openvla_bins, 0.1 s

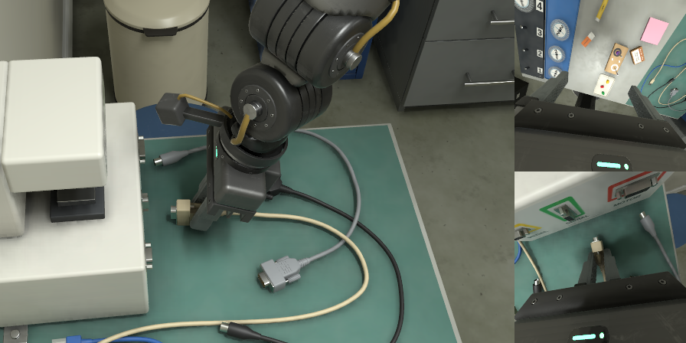R -62 45 858, -41 56 72, -4 -80 60, 15. L 58 307 341, -7 61 79, -25 -78 57, 110. Camera 731, 7 -61 -79

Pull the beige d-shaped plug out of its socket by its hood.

128 128 128 128 128 128 0 128 128 128 128 128 128 255
